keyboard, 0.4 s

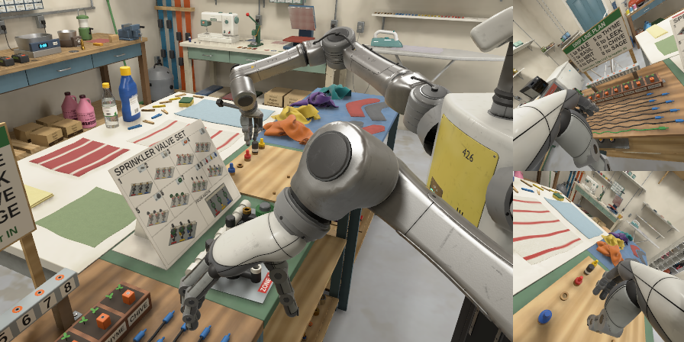R -20 577 1377, 1 100 -1, 30 1 95, 36, tips 14 24 134, 25 77 136, 7 77 135, -11 43 71. L -14 388 383, 0 100 0, 100 0 4, 104, tips 9 10 133, 25 -112 135, 7 -113 135, -11 -113 131. Base. Camera 1567, 0 46 89, 100 -1 0

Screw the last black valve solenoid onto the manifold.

R> d11 f3 w93 q26
